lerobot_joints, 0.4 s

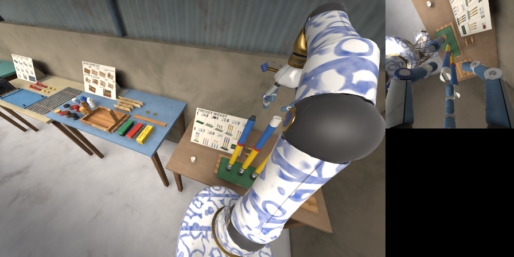R joints 16 9 -9 75 2 97 48, 433 -158 604, 0 0 -100, 30 -95 0, 56, tips 0 -36 146, 31 18 146, -31 18 146. Torso joints 576. Base. Camera 18 153 918, 66 2 -75, 2 -100 0
{"j1.pos": 15.9, "j2.pos": 9.0, "j3.pos": -8.7, "j4.pos": 74.5, "j5.pos": 1.7, "j6.pos": 96.6, "j7.pos": 48.1, "grip.pos": 39, "thumb_x.pos": 0.0, "thumb_y.pos": -35.9, "thumb_z.pos": 146.1, "index_x.pos": 31.0, "index_y.pos": 17.6, "index_z.pos": 146.1, "middle_x.pos": -31.3, "middle_y.pos": 18.3, "middle_z.pos": 146.1, "t1.pos": 575.8, "forward.pos": 0.0, "left.pos": 0.0, "turn_left.pos": 0.0}

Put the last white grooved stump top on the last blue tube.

{"j1.pos": 9.2, "j2.pos": 19.2, "j3.pos": -5.5, "j4.pos": 66.5, "j5.pos": 2.2, "j6.pos": 94.4, "j7.pos": 58.1, "grip.pos": 40, "thumb_x.pos": 0.0, "thumb_y.pos": -35.1, "thumb_z.pos": 146.0, "index_x.pos": 31.2, "index_y.pos": 17.6, "index_z.pos": 146.0, "middle_x.pos": -31.6, "middle_y.pos": 18.4, "middle_z.pos": 146.1, "t1.pos": 575.8, "forward.pos": 0.0, "left.pos": 0.0, "turn_left.pos": 0.0}
